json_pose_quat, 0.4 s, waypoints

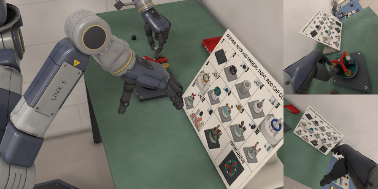R 375 -380 327, 0 0 -100, 100 0 0, 96, tips 15 -12 123, 21 106 124, 4 106 125, -13 107 122, -28 104 102. L 554 118 130, 1 -7 -100, -49 87 -7, 5, tips 15 -34 124, 16 -61 125, 7 -45 63, -10 -43 56, -22 -42 51. Base. Camera 199 -973 865, 20 74 -64, 96 -28 -2
{"right": {"position": [0.375, -0.380, 0.327], "rotation": [0.001, -0.707, -0.707, 0.001], "gripper": 0.096, "thumb": [0.015, -0.012, 0.123], "index": [0.021, 0.106, 0.124], "middle": [0.004, 0.106, 0.125], "ring": [-0.013, 0.107, 0.122], "little": [-0.028, 0.104, 0.102]}, "left": {"position": [0.554, 0.118, 0.130], "rotation": [0.005, 0.253, -0.967, 0.036], "gripper": 0.005, "thumb": [0.015, -0.034, 0.124], "index": [0.016, -0.061, 0.125], "middle": [0.007, -0.045, 0.063], "ring": [-0.010, -0.043, 0.056], "little": [-0.022, -0.042, 0.051]}, "base": [0.000, 0.000, 0.000]}

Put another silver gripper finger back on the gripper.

{"left": {"position": [0.554, 0.117, 0.121], "gripper": 0.000, "thumb": [0.016, -0.046, 0.120], "index": [0.018, -0.049, 0.121], "ring": [-0.010, -0.044, 0.056], "little": [-0.021, -0.042, 0.051]}}
